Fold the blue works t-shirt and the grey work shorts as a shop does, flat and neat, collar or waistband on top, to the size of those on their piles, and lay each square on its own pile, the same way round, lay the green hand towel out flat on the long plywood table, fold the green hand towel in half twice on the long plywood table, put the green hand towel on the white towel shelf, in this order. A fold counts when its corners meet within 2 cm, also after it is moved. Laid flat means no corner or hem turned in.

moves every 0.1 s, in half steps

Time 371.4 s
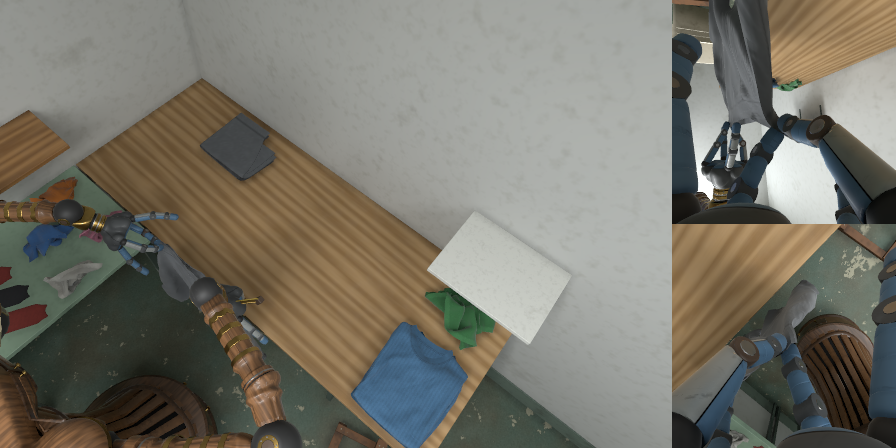C561 R438853365511598513437517424000t500491681i629500671m501507682r385500677e481772265 L369852423584554491476551582000t500503678i616500677m498485676r384500677e206819420

hold
L499498497
hold
hold
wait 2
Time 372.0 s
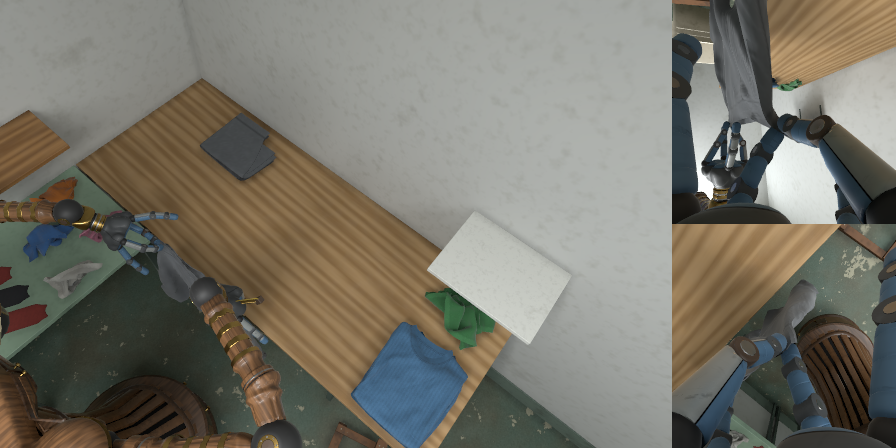C561 R438853365511599513437517424000t500491681i629500671m501507682r385500677e481773265 L368852423584554491476552582000t500503678i616500677m498485676r384500677e206819420

hold
hold
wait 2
R499500497
R499502497 L499500497
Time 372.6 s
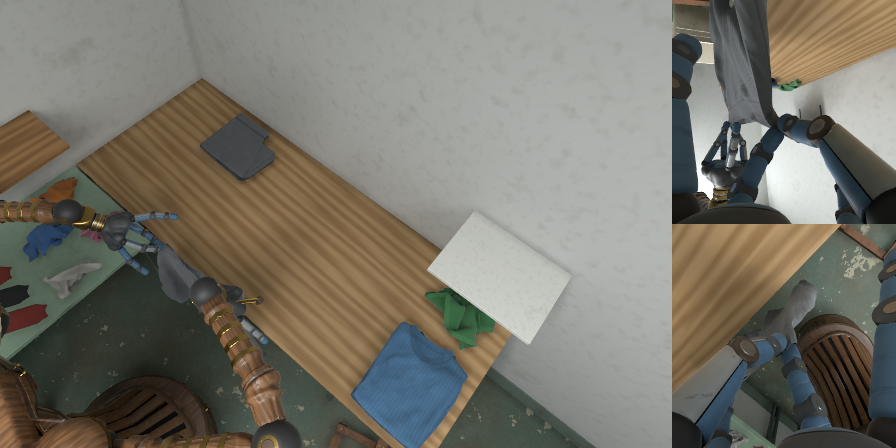C561 R438853365511599513437517424000t500491681i629500671m501507682r385500677e481773265 L368852423584554491476552582000t500503678i616500677m498485676r384500677e206819420

R501504498 L501504498
R501506498 L500506500
R500510500 L500510500499500502500
R500512500500502500500 L500512500
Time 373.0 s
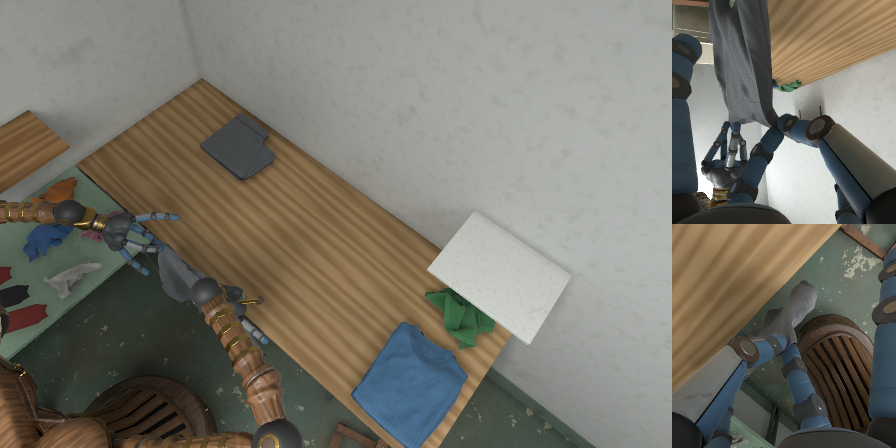C561 R438855365511598513437517424000t500491681i629500671m501507682r385500677e481773265 L369854423583554490476552582000t500503678i616500677m498485676r384500677e206820420

R502512501 L499512502
R500512500 L499512502497500501500
R500512500 L497512501
R500512500499500502500 L498512499
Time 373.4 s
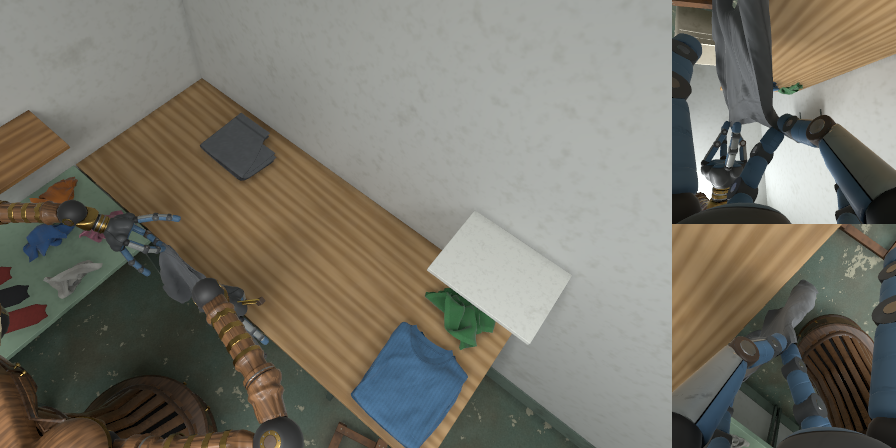C561 R438858366511599513436517425000t500491681i629500671m501507682r385500677e481775267 L369857424583555489476553581000t500503678i616500677m498485676r384500677e206822420

R502512501 L500512500
R503512499500502500500 L502512501499498502500
R501512498 L500512500
R500512500 L500512500497500501500
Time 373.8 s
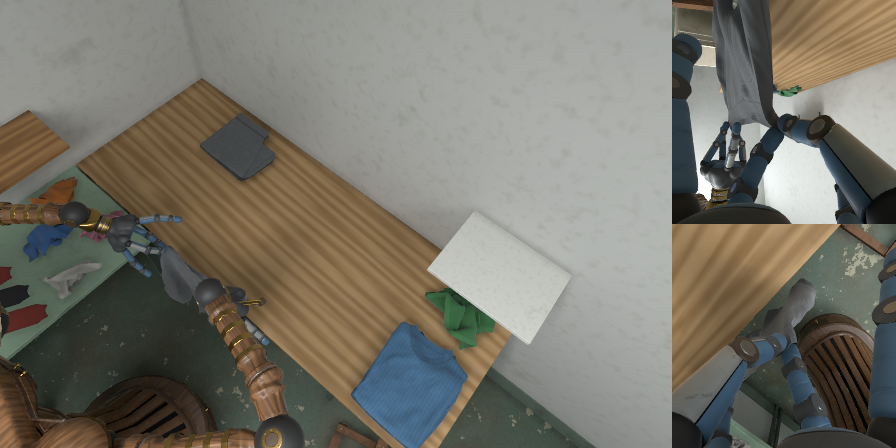C561 R438861366510599512436516425000t500491681i629500671m501507682r385500677e482777268 L369860425583555490475553581000t500503678i616500677m498485676r384500677e207823420

R502512501 L499512502
R502510501500502500500 L499512502
R502510501 L499512502
R500512500 L499512502499500502500
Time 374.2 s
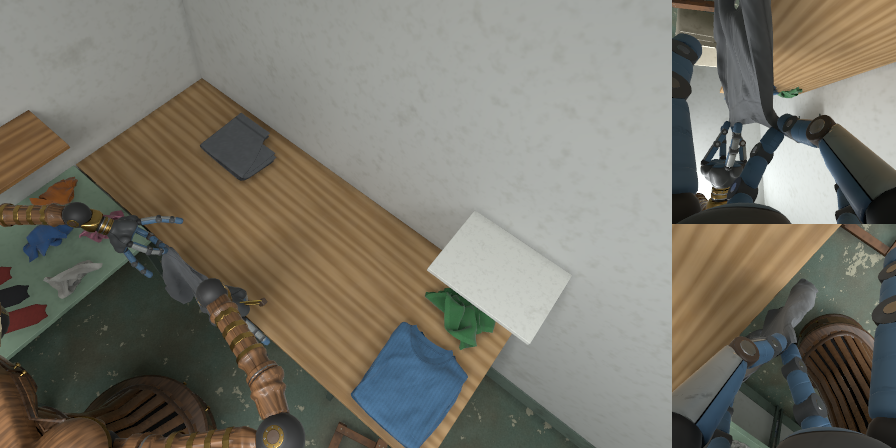C561 R439864367511599512435516426000t500491681i629500671m501507682r385500677e482778269 L369864425583555489475554580000t500503678i616500677m498485676r384500677e207825420

R500512500 L500512500
R502512501499500502500 L502512501
R502512501 L502512501498498499500
R502512501500502500500 L502512501
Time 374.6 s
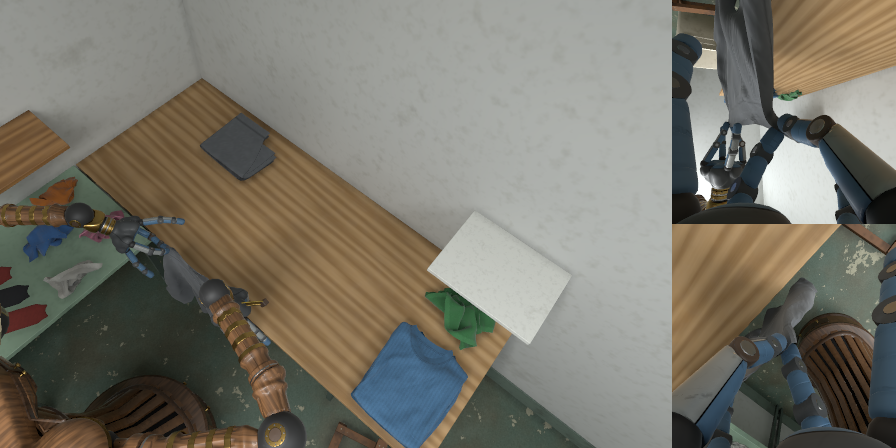C561 R439867368509599512435515426000t500491681i629500671m501507682r385500677e482780270 L369867426582556489474554580000t500503678i616500677m498485676r384500677e208826420

R501510503 L499514502497500501500
R497508507 L497514503
R497506507 L497510507497500501500
R499510506500502500500 L498512505
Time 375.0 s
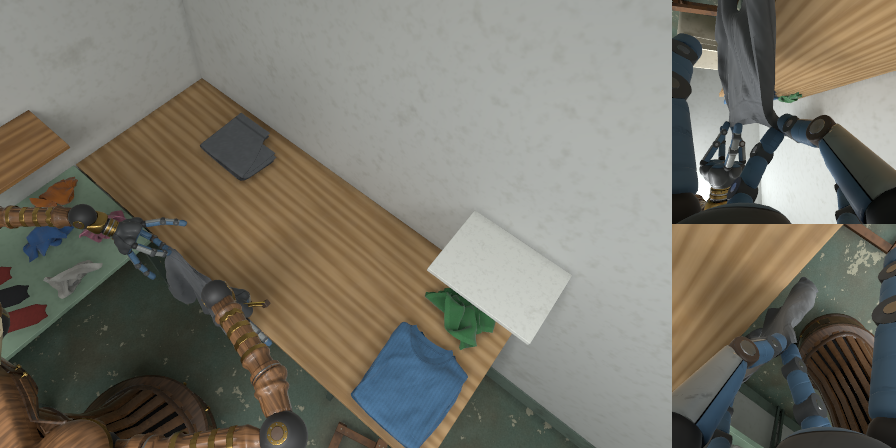C561 R440870369510599512434515426000t500491681i629500671m501507682r385500677e483782271 L370870427582556488473555579000t500503678i616500677m498485676r384500677e209828421

R500510504 L498512505
R500510504 L499512506
R498510504 L499512506498500499500
R498510504 L498510505497500501500
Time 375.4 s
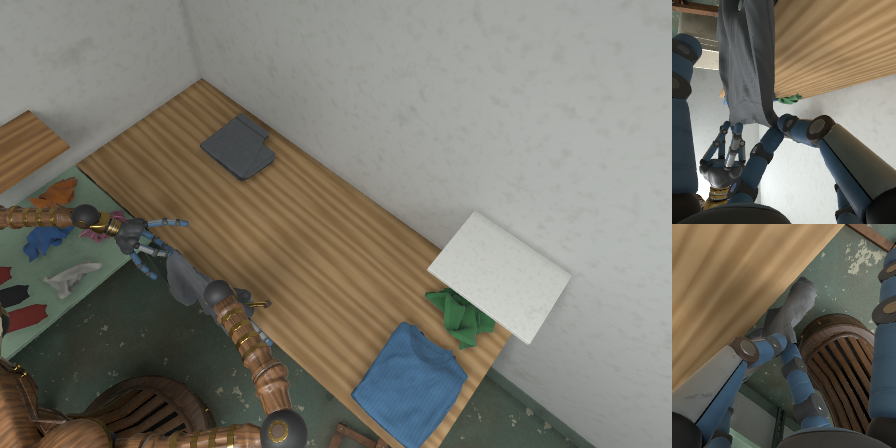C561 R440873370509599512434515427000t500491681i629500671m501507682r385500677e483784272 L371873428582556487474556579000t500503678i616500677m498485676r384500677e210830421

R500508504500502500500 L498510505
R502508505 L500512504
R501510507 L502512505497498501500
R502512505497500501500 L499512506
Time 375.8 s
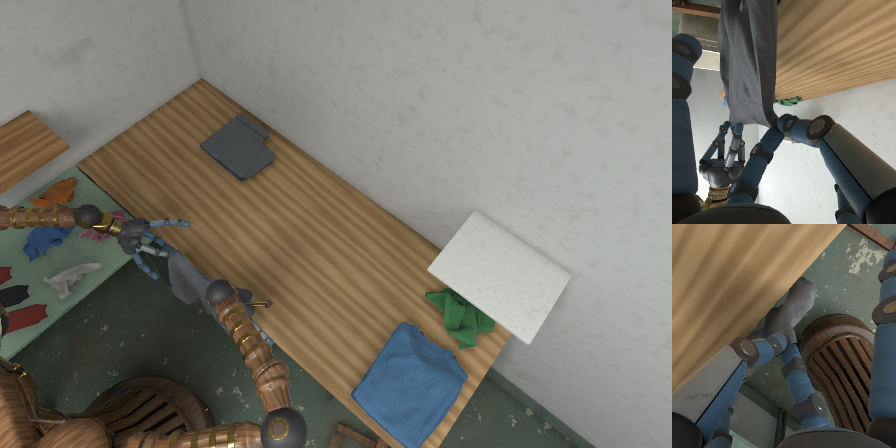C561 R441875371509599511433515427000t500491681i629500671m501507682r385500677e483786273 L371876429581557487473557578000t500503678i616500677m498485676r384500677e211831422

R502510505 L499510506
R502510505500502500500 L502510505
R503508503 L503510503499500502500
R504508502 L503508503498500504500
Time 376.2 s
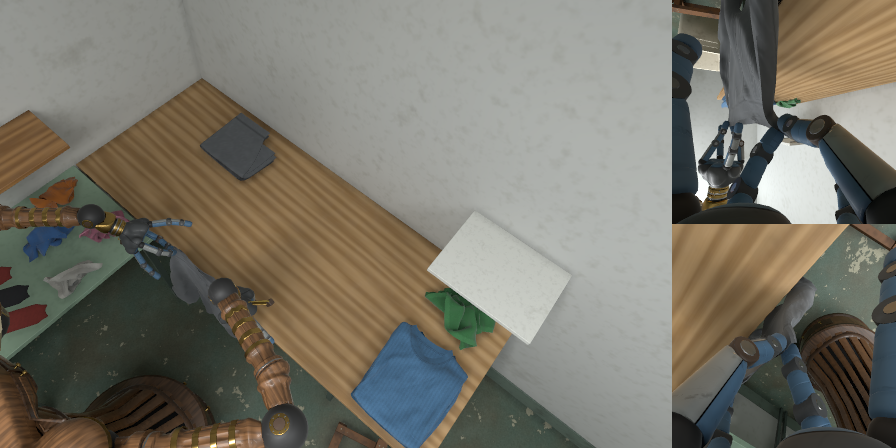C561 R442878373509599510432514428000t500491681i629500671m501507682r385500677e483787275 L372878431581557487472557577000t500503678i616500677m498485676r384500677e212832422

R505510502 L503508503497500503500
R505510504500502500500 L505508504
R505510504 L505508504499498502500
R505508504 L505508504498498504500
